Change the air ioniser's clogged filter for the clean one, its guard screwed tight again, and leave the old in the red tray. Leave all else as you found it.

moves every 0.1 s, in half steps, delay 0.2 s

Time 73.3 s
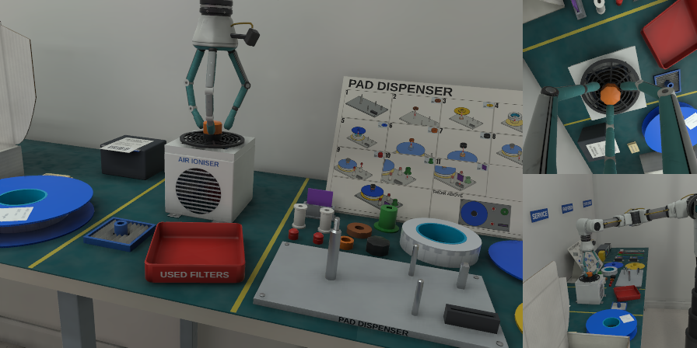C518 R479547466500600500407500463045t500471699i525515699m475515700e523474384

R497498498500642500500
R497498498500642500500
R497496498500640500500
R498498499500640500500e496516499
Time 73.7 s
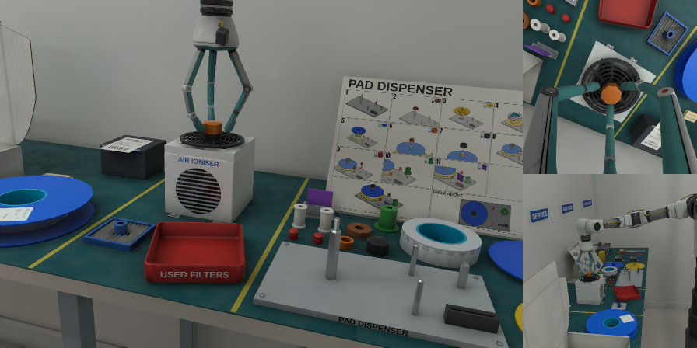C518 R479547466500600500408500539045t500471699i525515699m475515700e522476384

R498498499500642500500t500502500i498498500m503498500
R498498499500642500500t500505500i496497500m505497500
R497496498501634498500
R497498498501598498500t500504500i496498500m505497500
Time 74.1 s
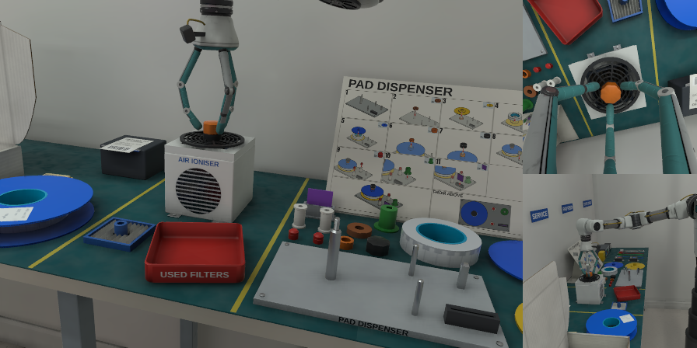C518 R479547466500600500470500595042t500472699i524514699m476514700e521480384

R497498498500558500500t500499500i499501500m505497500
Rt500499500m505497500
R498498499500508500500t500504499i494497498m505496498
Rt500510498i488493497m510493496
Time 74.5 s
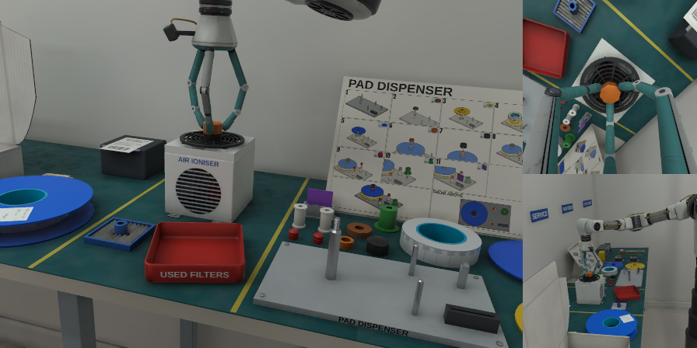C518 R479547466500600500521500598035t500475699i522512700m482511700e520482384

Rt500508498i490494497m508494496
R497496498500492500500t500510497i488493496m511492495
R497496498500456500500t500511497i487492496m513491495
R495496496500414500500t500510497e506482502
